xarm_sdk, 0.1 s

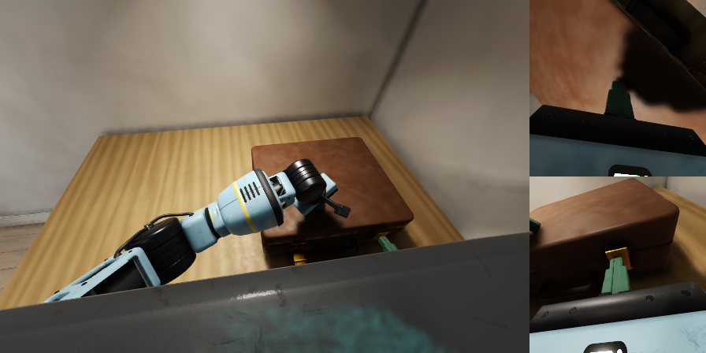R 285 -387 853, 95 1 -31, 0 -100 -1, 0. L 400 -222 910, 20 -43 -88, -36 80 -48, 0. Base. Head -8 50. Camera 100 -10 1430, 64 -9 -76, -14 -99 0
right.set_servo_cartesian([285.5, -387.5, 853.4, -178.0, -72.0, -1.7])
right.set_gripper_position(0)
left.set_servo_cartesian([400.3, -221.6, 909.5, -151.6, 0.4, -155.4])
left.set_gripper_position(0)
base.move(0.0, 0.0, 0.0)
head.move(-8.0, 49.9)

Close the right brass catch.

right.set_servo_cartesian([285.3, -388.5, 857.4, -177.8, -72.0, -1.8])
left.set_servo_cartesian([400.6, -221.6, 900.4, -152.2, 0.3, -155.3])
base.move(-0.1, -0.1, 0.0)
head.move(-8.1, 49.9)
